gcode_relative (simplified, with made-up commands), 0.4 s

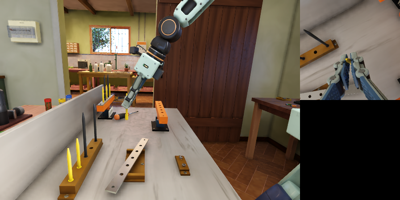R 617 -122 153, 50 -4 -87, -7 -100 0, 6. Base. Camera 457 424 293, 14 -97 -22, -99 -15 3

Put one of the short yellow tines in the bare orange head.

G91 G1 X-32.5 Y-81.4 Z12.7 A0.0 B-0.2 C-2.2 S0.0
